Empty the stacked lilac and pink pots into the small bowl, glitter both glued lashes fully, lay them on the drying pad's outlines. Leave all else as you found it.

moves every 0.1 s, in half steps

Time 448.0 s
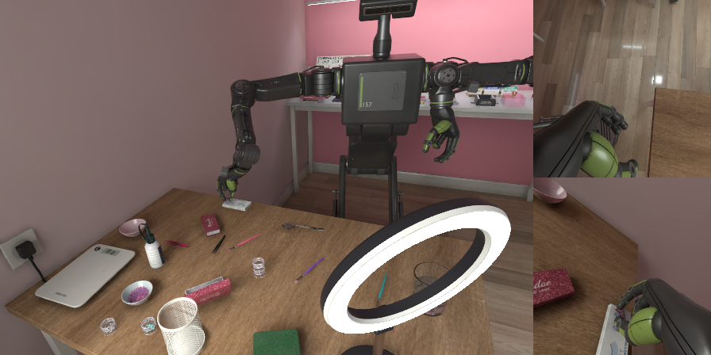C526 R453644505500600500422500563000t516547622i521574625m507543570r490540562l478540557e472560557 L615597467444577468423438486046t515484624i524423625m506422625r490460566l479461559e694547481

R503496497501528503500
R506498496500526500500
R506498496500524500500
R503498497500522500500
R503500499500520500500
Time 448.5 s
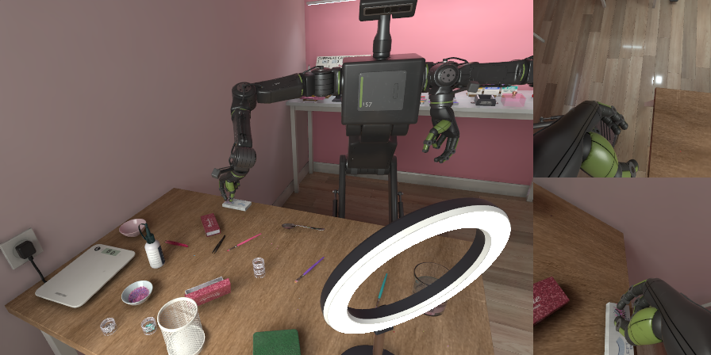C526 R453644504500600500438500578000t516547622i521574625m507543570r490540562l478540557e474562551 L615597467444577468423438486046t515484624i524423625m506422625r490460566l479461559e694547481

R503502499500514500500
R503502499500508500500
hold
hold
hold
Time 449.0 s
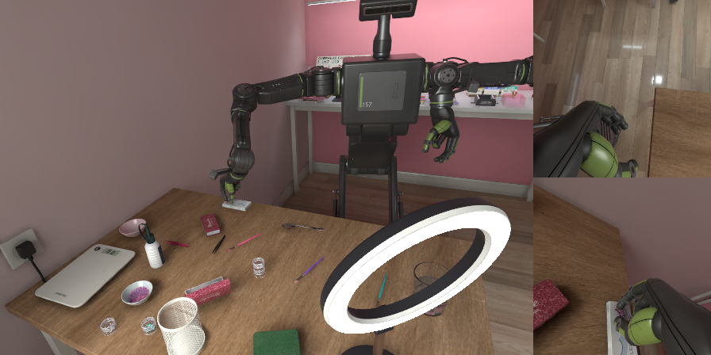C526 R453645503500600500443500582000t516547622i521574625m507543570r490540562l478540557e474563549 L615597467444577468423438486046t515484624i524423625m506422625r490460566l479461559e694547481

hold
hold
hold
hold
Rt499491502m499495502
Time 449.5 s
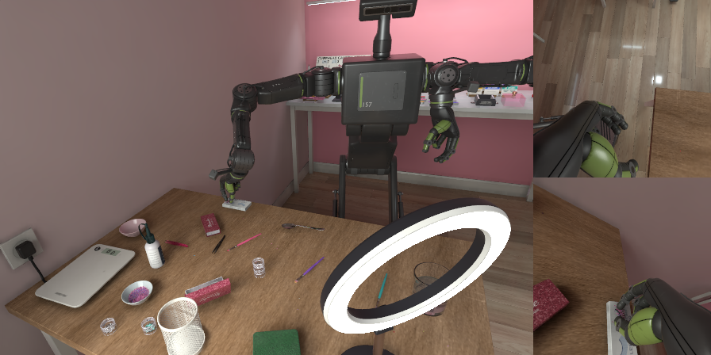C526 R453645503500600500443500582000t516547622i521574625m507543570r490540562l478540557e474563549 L615597467444577468423438486046t515484624i524423625m506422625r490460566l479461559e694547481

Rt497476502m499499507
Rt497477502m499502510
Rm500503511
Rm500501508
Rm500500506
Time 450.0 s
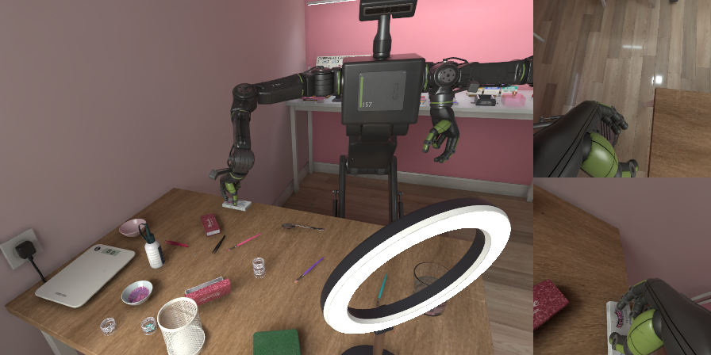C526 R453645503500600500443500582020t513523624i521574625m506543584r490540562l478540557e474563549 L615597467444577468423438486046t515484624i524423625m506422625r490460566l479461559e694547481

Rm500499506
Rm500499505
Rm500499505
Rm500499505
Rm500499505
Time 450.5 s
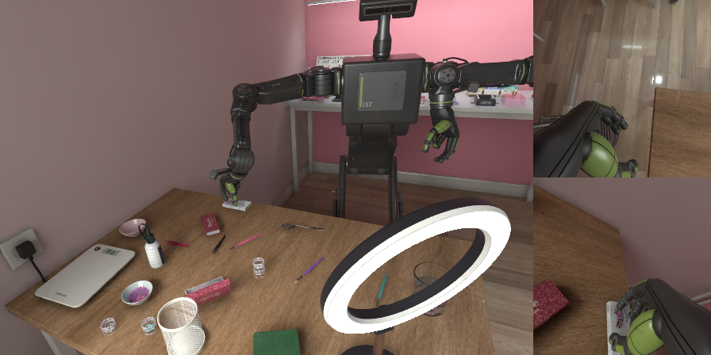C526 R453645503500600500443500582020t513523624i521574625m506541592r490540562l478540557e474563549 L615597467444577468423438486046t515484624i524423625m506422625r490460566l479461559e694547481

Rm500500505
Rm500500506
Rm500500506
Rm500501506
Rm500501506
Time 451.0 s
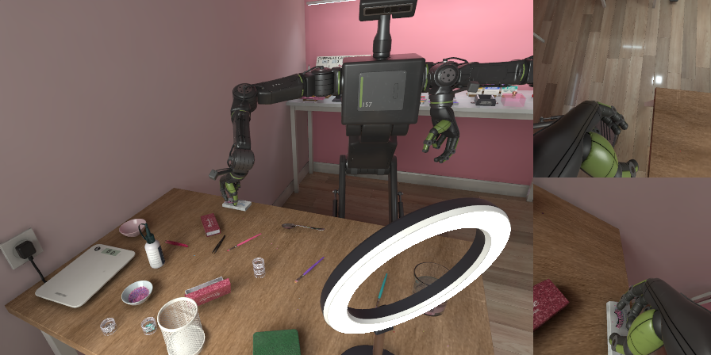C526 R453645503500600500443500582020t513523624i521574625m506542602r490540562l478540557e474563549 L615597467444577468423438486046t515484624i524423625m506422625r490460566l479461559e694547481

Rm500501506
Rm499501505
Rm499502505
Rm500502505
Rm500502505
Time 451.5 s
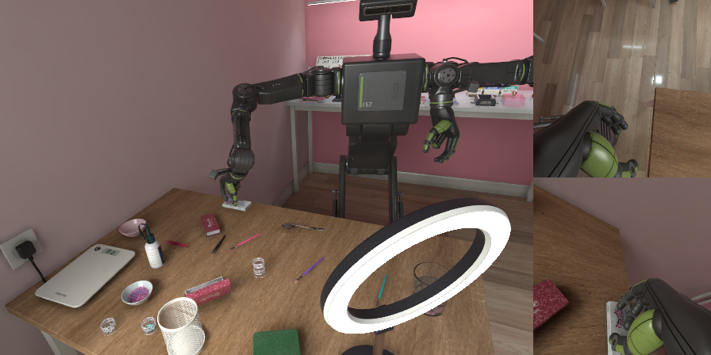C526 R453645503500600500443500582021t513523624i521574625m505544610r490540562l478540557e474563549 L615597467444577468423438486046t515484624i524423625m506422625r490460566l479461559e694547481

Rm500502505
Rm500502505
Rm500503505
Rm499503505
Rm499503505
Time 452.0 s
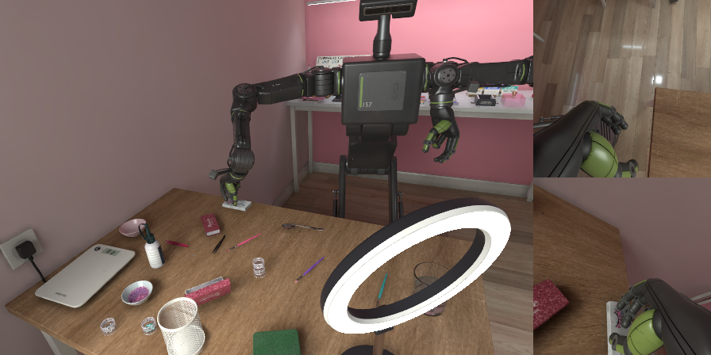C526 R453645503500600500443500582023t513523624i521574625m505549619r490540562l478540557e474563549 L615597467444577468423438486046t515484624i524423625m506422625r490460566l479461559e694547481

Rm499503505
Rm500503504
hold
hold
hold
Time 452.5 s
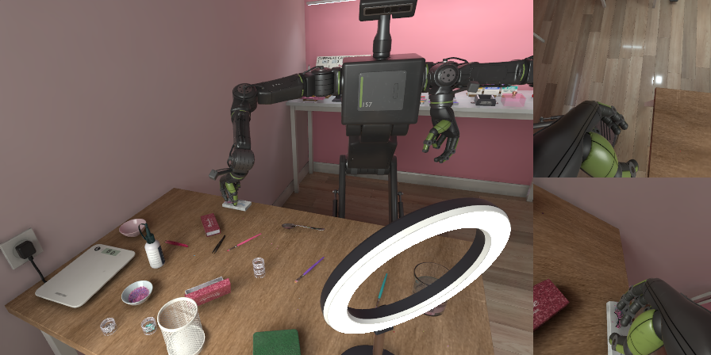C526 R453645503500600500443500582025t513523624i521574625m504552624r490540562l478540557e474563549 L615597467444577468423438486046t515484624i524423625m506422625r490460566l479461559e694547481

hold
hold
hold
hold
hold
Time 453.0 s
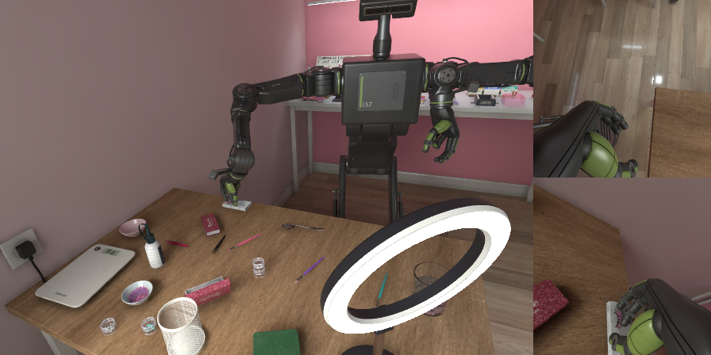C526 R453645503500600500443500582025t513523624i521574625m504552624r490540562l478540557e474563549 L615597467444577468423438486046t515484624i524423625m506422625r490460566l479461559e694547481

hold
hold
hold
hold
hold
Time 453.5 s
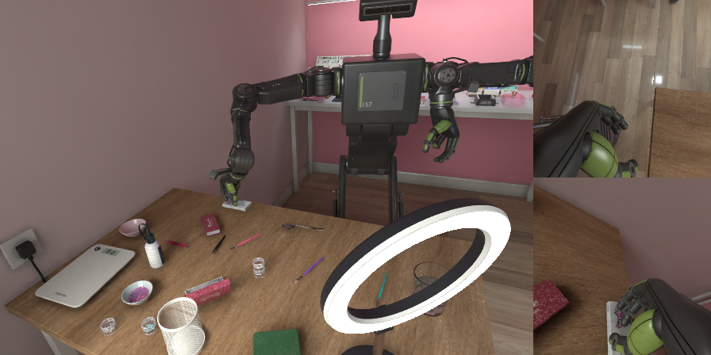C526 R453645503500600500443500582025t513523624i521574625m504552624r490540562l478540557e474563549 L615597467444577468423438486046t515484624i524423625m506422625r490460566l479461559e694547481

hold
hold
hold
hold
hold
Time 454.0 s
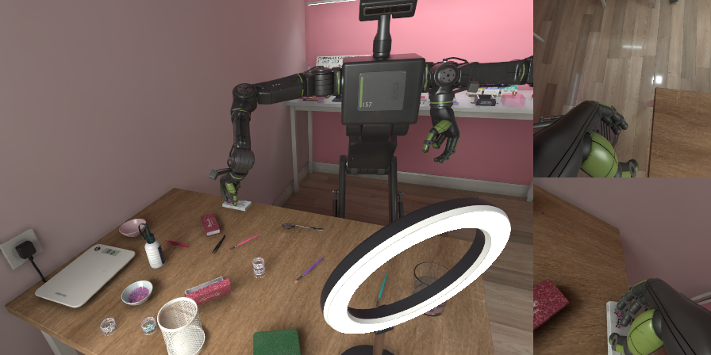C526 R453645503500600500443500582025t513523624i521574625m504552624r490540562l478540557e474563549 L615597467444577468423438486046t515484624i524423625m506422625r490460566l479461559e694547481

hold
hold
hold
hold
hold
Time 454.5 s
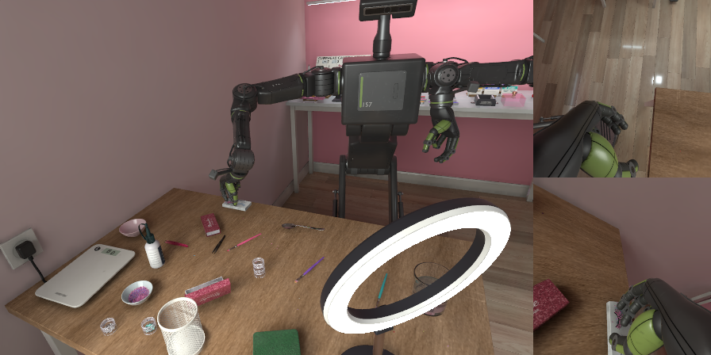C526 R453645503500600500443500582025t513523624i521574625m504552624r490540562l478540557e474563549 L615597467444577468423438486046t515484624i524423625m506422625r490460566l479461559e694547481

hold
hold
hold
Rm501492494
Rm501485490
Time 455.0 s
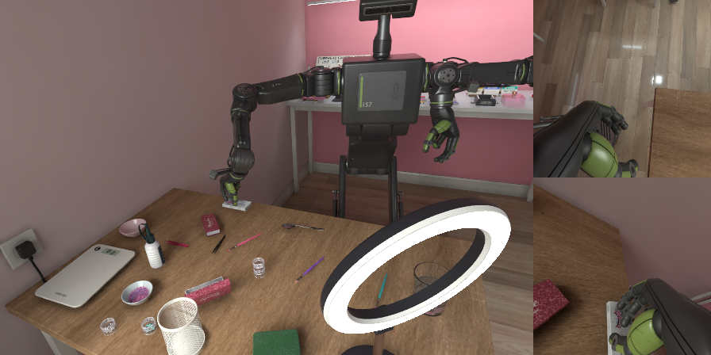C526 R453645503500600500443500582023t513523624i521574625m505548621r490540562l478540557e474563549 L615597467444577468423438486046t515484624i524423625m506422625r490460566l479461559e694547481

Rm500485489
Rm500487489
Rm500493491
Rm500496493
Rm500498494
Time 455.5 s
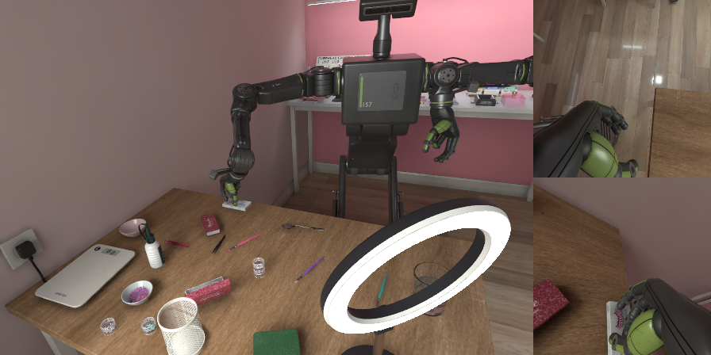C526 R453645503500600500443500582015t513523624i521574625m505532605r490540562l478540557e474563549 L615597467444577468423438486046t515484624i524423625m506422625r490460566l479461559e694547481

Rm500498494
Rm501499494
Rm501499494
Rm500500494
Rm500500494
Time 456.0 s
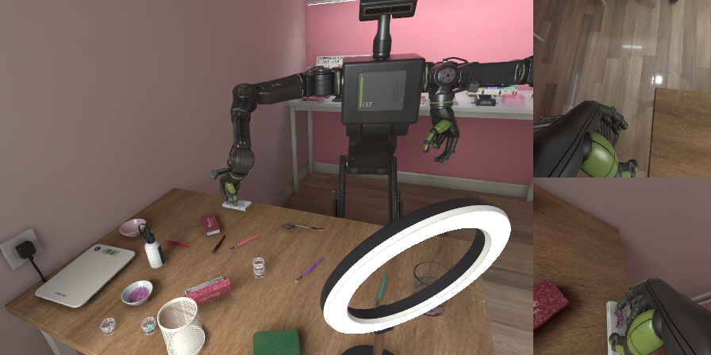C526 R453645503500600500443500582014t513523624i521574625m506530595r490540562l478540557e474563549 L615597467444577468423438486046t515484624i524423625m506422625r490460566l479461559e694547481

Rm500500495
Rm500501495
Rm500501495
Rm500501495
Rm500501494
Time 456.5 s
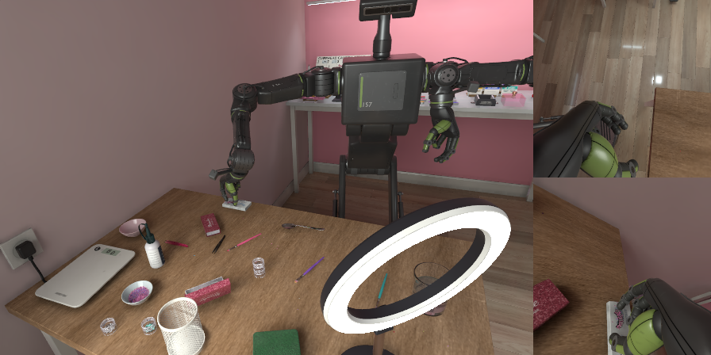C526 R453645503500600500443500582015t513523624i521574625m506531587r490540562l478540557e474563549 L615597467444577468423438486046t515484624i524423625m506422625r490460566l479461559e694547481

Rm500501495
Rm500501495
Rm500502495
Rm500502495
Rm500501497
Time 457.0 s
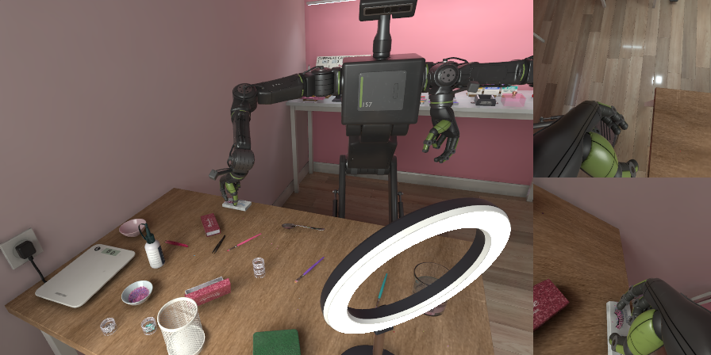C526 R453645503500600500443500582016t513523624i521574625m506534578r490540562l478540557e474563549 L615597467444577468423438486046t515484624i524423625m506422625r490460566l479461559e694547481

hold
hold
hold
hold
hold
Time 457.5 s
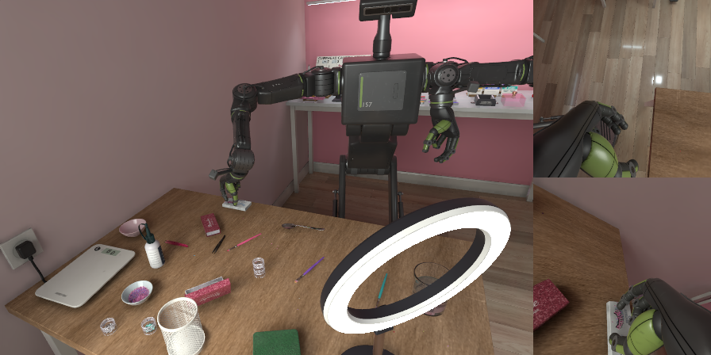C526 R453645503500600500443500582016t513523624i521574625m506534578r490540562l478540557e474563549 L615597467444577468423438486046t515484624i524423625m506422625r490460566l479461559e694547481

hold
hold
hold
hold
hold
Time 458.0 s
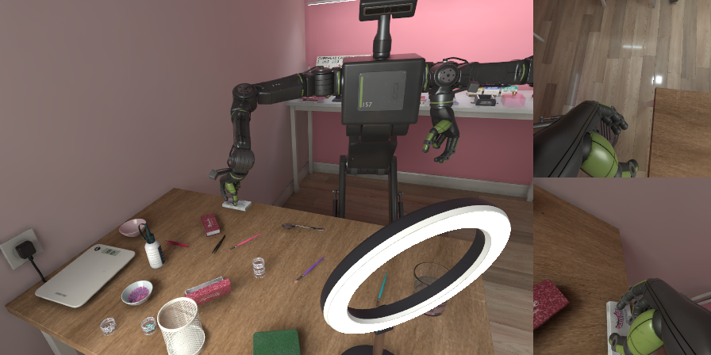C526 R453645503500600500443500582016t513523624i521574625m506534578r490540562l478540557e474563549 L615597467444577468423438486046t515484624i524423625m506422625r490460566l479461559e694547481

hold
hold
hold
hold
hold
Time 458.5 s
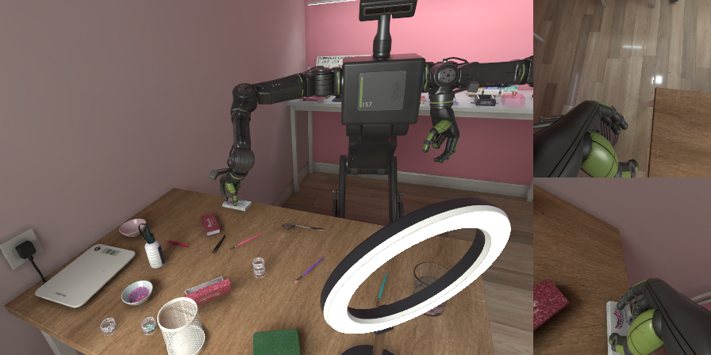C526 R453645503500600500443500582016t513523624i521574625m506534578r490540562l478540557e474563549 L615597467444577468423438486046t515484624i524423625m506422625r490460566l479461559e694547481

hold
hold
hold
hold
hold
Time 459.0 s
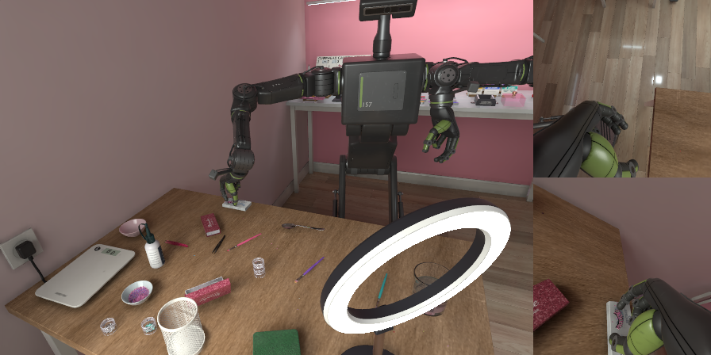C526 R453645503500600500443500582016t513523624i521574625m506534578r490540562l478540557e474563549 L615597467444577468423438486046t515484624i524423625m506422625r490460566l479461559e694547481

hold
hold
hold
hold
hold
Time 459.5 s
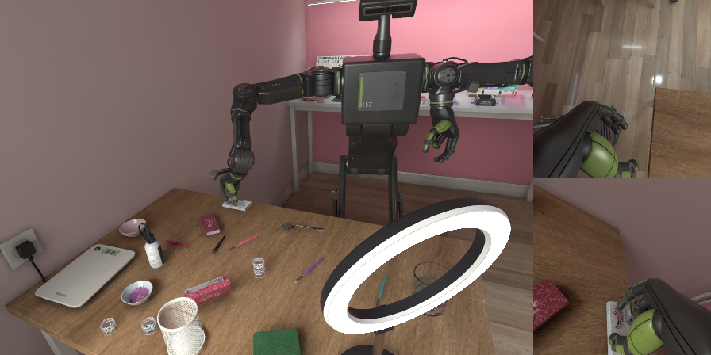C526 R453645503500600500443500582016t513523624i521574625m506534578r490540562l478540557e474563549 L615597467444577468423438486046t515484624i524423625m506422625r490460566l479461559e694547481

hold
R503498503
R501498507503500503500
R499496508505500504500
R499496508505500504500
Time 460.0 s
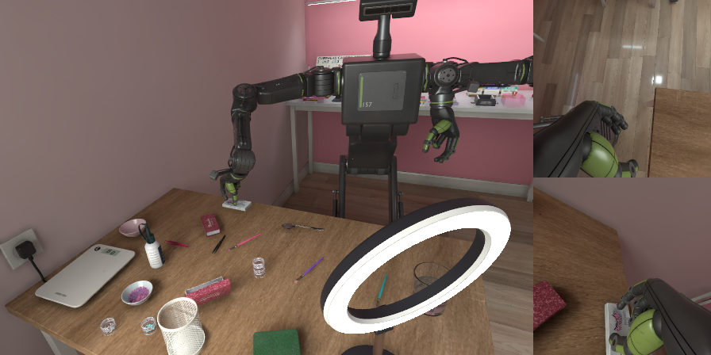C526 R453645505498600503443497582016t513523624i521574625m506534578r490540562l478540557e474563549 L615597467444577468423438486046t515484624i524423625m506422625r490460566l479461559e694547481

R501498509505500504500
R501498507
R500498504502500501500
R500498504502500501500
R501500503
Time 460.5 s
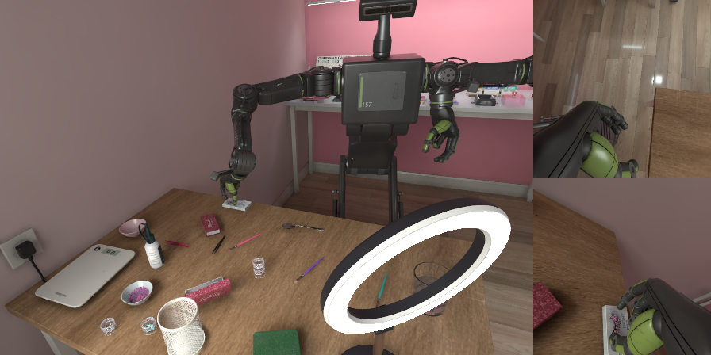C526 R453646506497600505443494582016t513523624i521574625m506534578r490540562l478540557e474563549 L615597467444577468423438486046t515484624i524423625m506422625r490460566l479461559e694547481

R502500501e502498496
R502500501e502496496
R501500503e501498498
R502496501
Rt501500500
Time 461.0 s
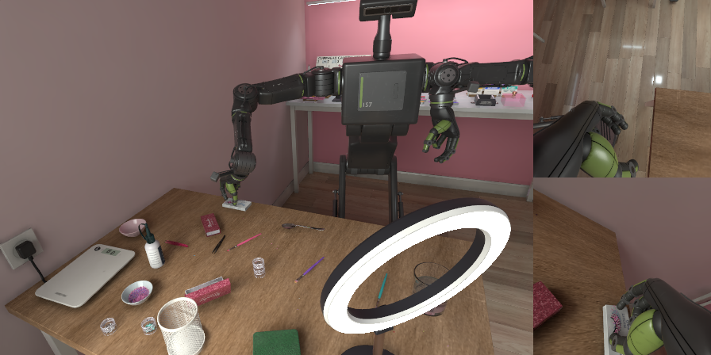C526 R453646506497600505443494582016t513523624i521574625m506534578r490540562l478540557e475563548 L615597467444577468423438486046t515484624i524423625m506422625r490460566l479461559e694547481

R502498501
hold
hold
Rt500500501
Rt501500501
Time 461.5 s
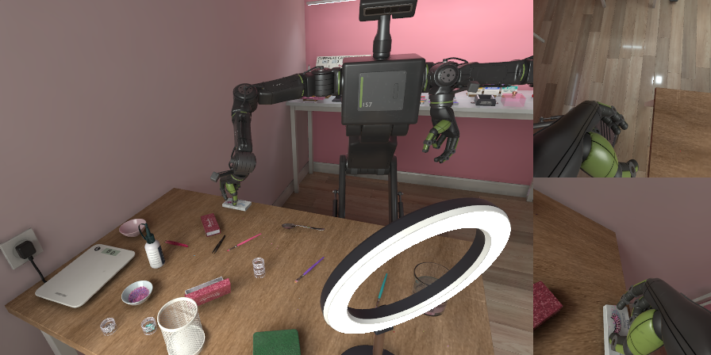C526 R453646506497600505443494582016t513523624i521574625m506534578r490540562l478540557e475563548 L615597467444577468423438486046t515484624i524423625m506422625r490460566l479461559e694547481

R501496503
hold
R500498504t502499500
R498498504
R498498504t502500499
